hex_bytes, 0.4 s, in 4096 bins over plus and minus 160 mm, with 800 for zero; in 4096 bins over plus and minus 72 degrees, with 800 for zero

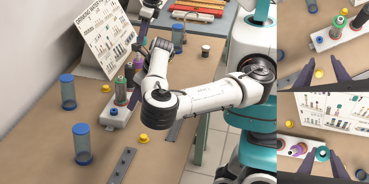R 16 790 1565, -20 98 6, 27 0 96, 42. L -7 823 1149, -30 93 21, 55 -1 84, 50. Base. Camera 1807, 0 56 83, 100 0 0

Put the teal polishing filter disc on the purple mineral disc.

8004825EB83A8016FEC034E86989957FE710802A1C800800800
